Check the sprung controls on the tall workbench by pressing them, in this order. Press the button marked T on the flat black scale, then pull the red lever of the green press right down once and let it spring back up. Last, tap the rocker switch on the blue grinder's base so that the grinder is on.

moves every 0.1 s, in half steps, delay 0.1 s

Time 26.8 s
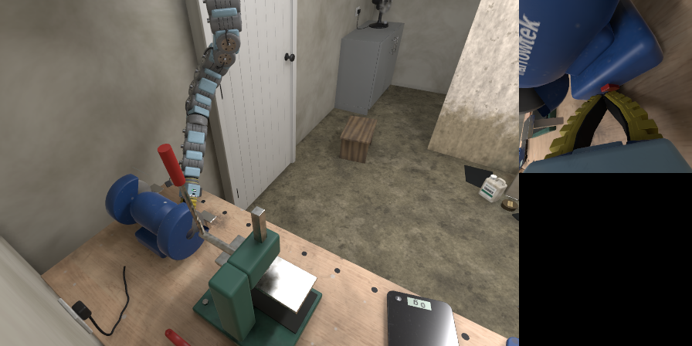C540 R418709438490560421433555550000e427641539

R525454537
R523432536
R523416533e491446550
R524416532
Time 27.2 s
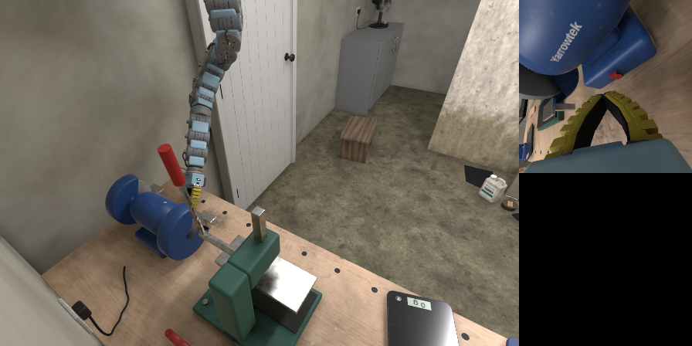C540 R423699445490560421433554550000e430636549

R521426523
R512456511
hold
hold
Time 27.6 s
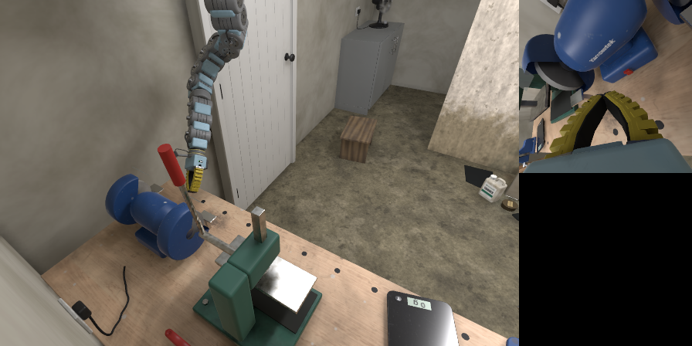C540 R427684451490561421433554550000e429626556

hold
hold
hold
hold
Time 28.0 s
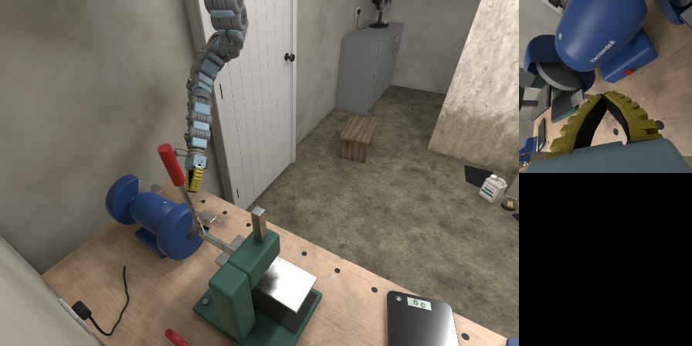C540 R427684451490560421433555550000e428626556

R517488523493500501540
R534478546486500501540
R539478556486500501540
R531480547486500501540
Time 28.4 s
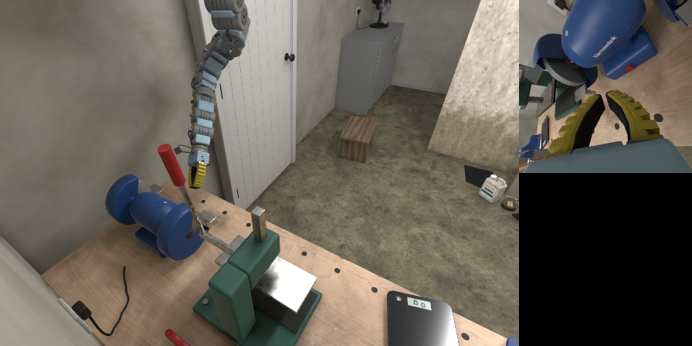C540 R431682456490556418433557547016e434626563

R526484540488500500540
R518486529490500501537
R510492515e508494518
R504498505498498499500e494492506
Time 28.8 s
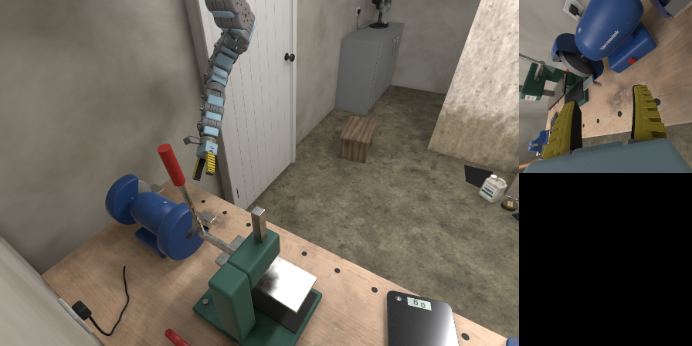C540 R436678465489549414432560543090e445626574

Re494498499
R500500500
hold
hold
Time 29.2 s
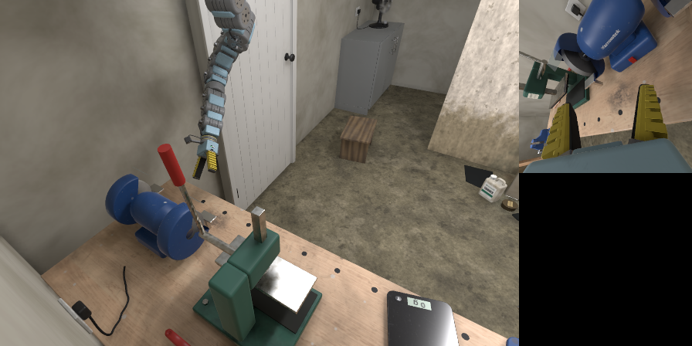C540 R437678465490548413432560542092e444626575

hold
hold
hold
hold
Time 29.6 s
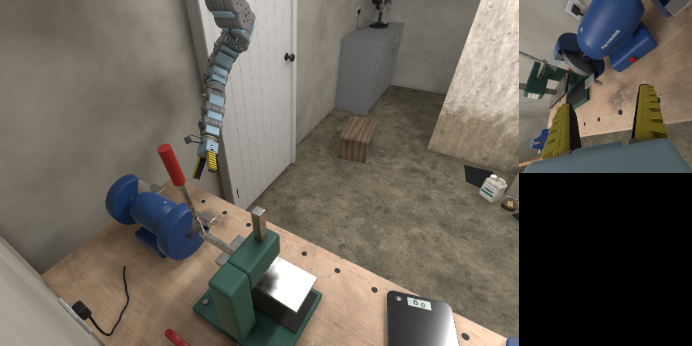C540 R437678465490548413432560542092e444626575

hold
hold
hold
hold
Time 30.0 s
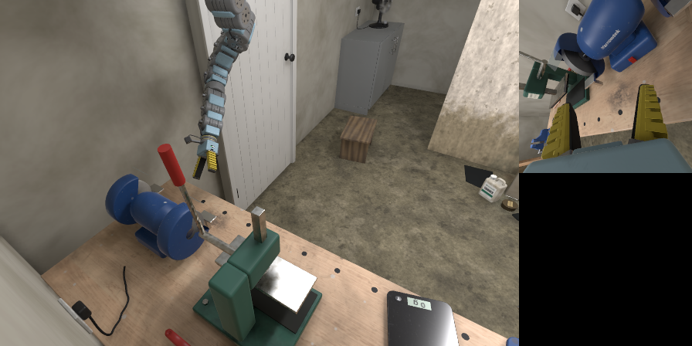C540 R437678465490548413432560542092e444626575

hold
hold
hold
hold
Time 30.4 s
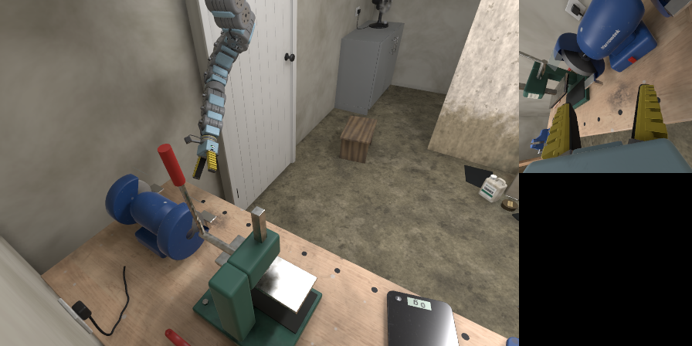C540 R437678465490548413432560542092e444626575

hold
hold
hold
hold
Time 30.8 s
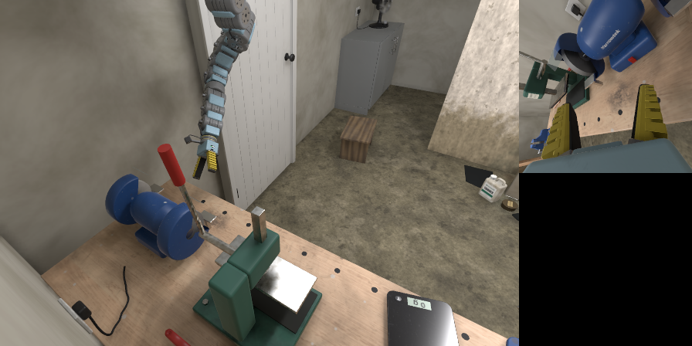C540 R437678465490548413432560542092e444626575

hold
hold
hold
hold
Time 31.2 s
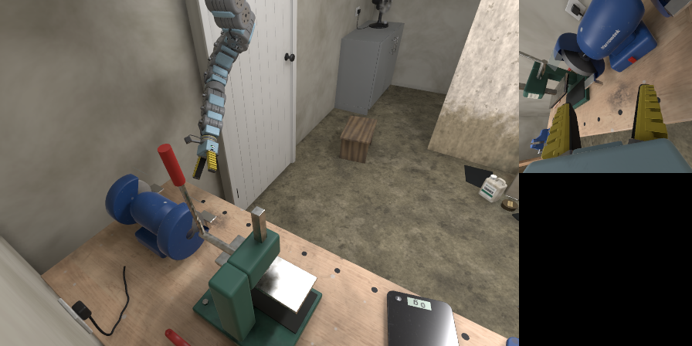C540 R437678465490548413432560542092e444626575

done
